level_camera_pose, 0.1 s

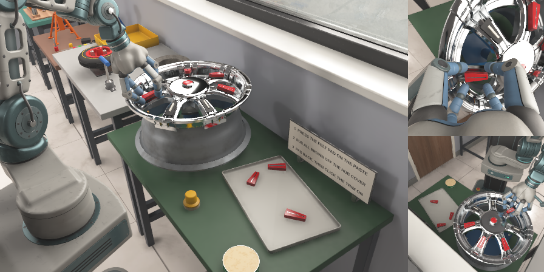R -200 529 992, 31 95 9, 80 -21 -56, 55, tips 0 -37 157, 37 0 158, 0 36 157, -37 0 158. Base. Camera 747, -4 58 82, 100 7 0
R450632498531595509580479444055t500500500i500500500m500500500r500500500 B500500500

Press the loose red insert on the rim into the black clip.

R449630498531595509580479444055
